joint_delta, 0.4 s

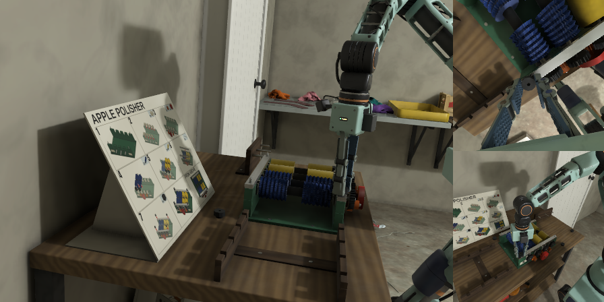R joints 34 46 75 123 -55 58 -83, 381 166 115, -1 0 -100, -41 -91 0, 26. Torso joints 366. Base. Camera 473 1152 400, 17 -96 -23, -98 -20 7

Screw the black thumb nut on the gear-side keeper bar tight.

R457408412503598421915492 B500500500
